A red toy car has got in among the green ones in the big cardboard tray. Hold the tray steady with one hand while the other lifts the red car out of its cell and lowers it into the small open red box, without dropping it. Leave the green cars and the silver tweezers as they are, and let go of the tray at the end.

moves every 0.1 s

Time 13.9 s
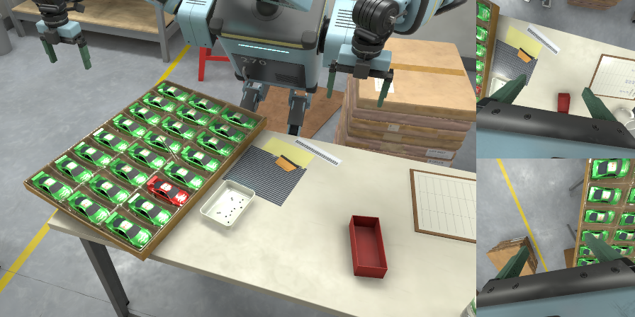C543 R376648511500600499595500468110e401601584 L574636448500600501595500469110e630591499

hold
hold
R499499501500501500500
R498499502499502500500
R497498504498503499500
R496498506498504499500
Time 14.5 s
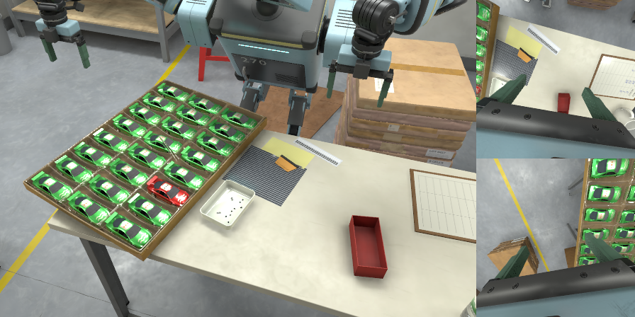C543 R375647512501600497594498465110e400602585 L574636448500600501595500469110e630591499

R495497507498505499500
R494497508497506499500e500500510
R493496510497508498500
R493496512496509498500
R492497512496509497500
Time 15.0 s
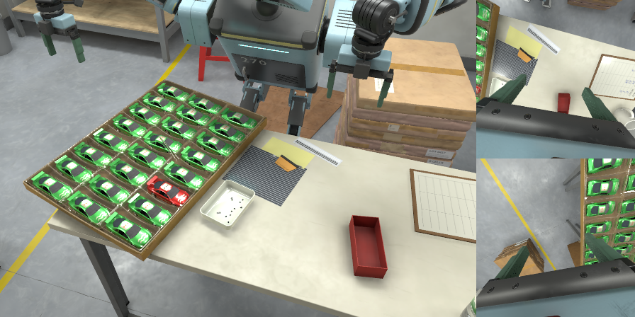C543 R372646517503600491588493453110e400603592 L574636448500600501595500469110e630591499

R492498513496510496500e498506516
R492497513495511496500e499505517
R492498514494512496500e498507518
R492500514494512495500e498509518
R493501513494512493500
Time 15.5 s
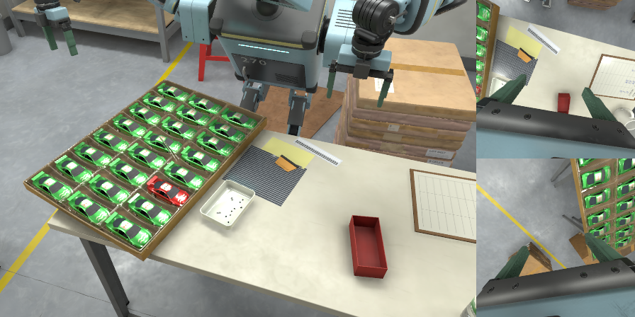C543 R368645525509597480575480437110e398607601 L574636448500600501595500469110e630591499

R494501512494513493500
R495503511494513492500
R496504509494512491500e497516515
R497505507494512490500
R498506505494512490500
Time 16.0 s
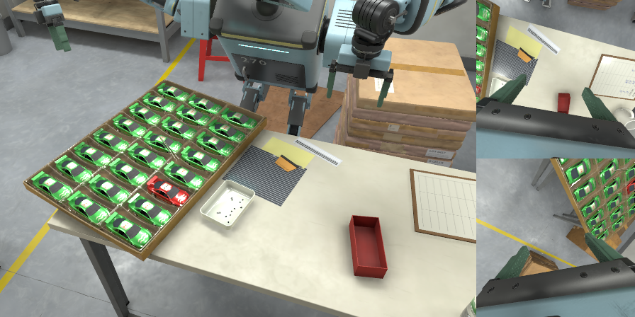C543 R366647529519592465553461425110e396617610 L574636448500600501595500469110e630591499

R500507502494512489500
R502507499494511488500
R504506496494510488500e495525506
R506506492494509488500e494525502
R508505489495508487500e494524498
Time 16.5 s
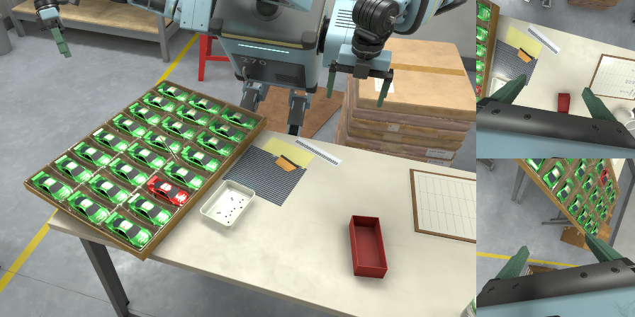C543 R368650527530582451527443423110e394629614 L574636448500600501595500469110e630591499

R510504487496507486500e494523495
R511502485497506486500e494522492
R512502484499506487500e494519490
R513502485501505487500e495516490
R514502486503505488500e496513489
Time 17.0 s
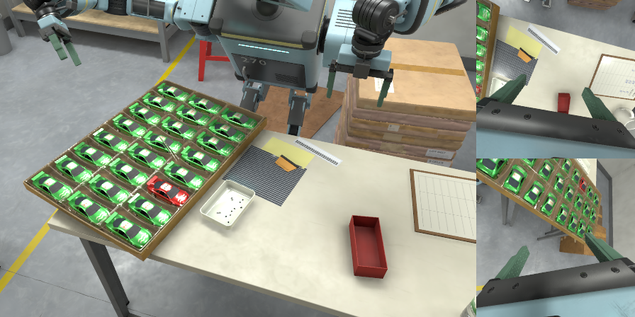C543 R374651519544571445503437422110e391640610 L574636448500600501595500469110e630591499

R514502487505505488500
R515500487506505489500
R515498487506505489500e496508487
R516497486506504490500e497502487 Le500499500
R517496486507504492500e496500486
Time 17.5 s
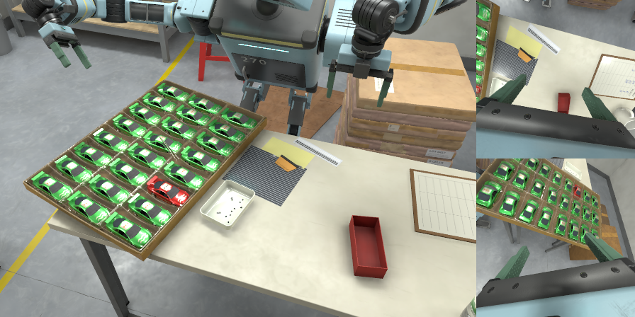C543 R382651512552568448486447416110e389645603 L574636448500600501595500469110e630590499

R519493484509504492500e496500483
R520490484509504492500e497496482 Le500500500
R517491487508503494500e497496485
R515490489508503496500e498495486
R515490490508504496500e499493487
